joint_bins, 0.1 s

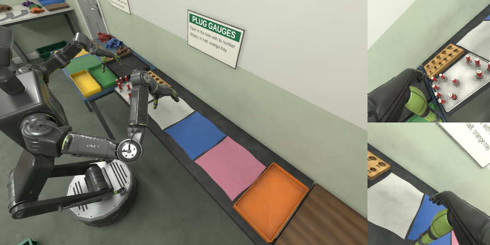R joints 70 40 -46 102 -129 97 -138, 555 -213 178, 0 0 -100, 100 0 0, 96, tips 15 -12 123, 21 106 124, 4 106 125, -13 107 122, -28 104 102. L joints 61 60 -35 124 63 -99 47, 450 270 184, 0 0 -100, -100 0 0, 96, tips 15 12 123, 21 -106 124, 4 -106 125, -13 -107 122, -28 -104 102. Torso joints 337. Base. Camera 249 -829 794, 37 54 -75, 81 -58 -1

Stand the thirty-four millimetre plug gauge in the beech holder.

128 128 128 128 128 128 128 255 128 128 128 128 128 128 128 128 128 128 128 128 128 128 128 128 128 128 128 128 128 128 255 128 128 128 128 128 128 128 128 128 128 128 128 128 128 128 128 139 115 131
